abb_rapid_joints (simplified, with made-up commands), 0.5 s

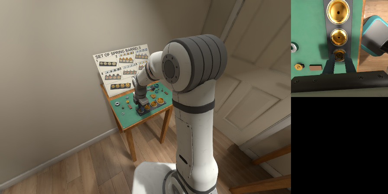R joints -28 19 115 0 45 79, 467 215 37, 1 0 -100, -78 -63 -1, 24. Torso joints 444. Base. Camera 6 155 595, 72 5 -70, 6 -100 0
MoveAbsJ [-27.9,19.5,115.4,0.0,44.6,78.9], v10, fine, tool0;
g_MoveTo 24.1;
Set_torso [444.2];
Set_base [0.0,0.0,0.0];

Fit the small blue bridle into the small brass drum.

MoveAbsJ [-27.4,19.2,114.7,0.1,45.6,78.4], v10, fine, tool0;
g_MoveTo 29.0;
Set_base [0.1,0.0,0.0];
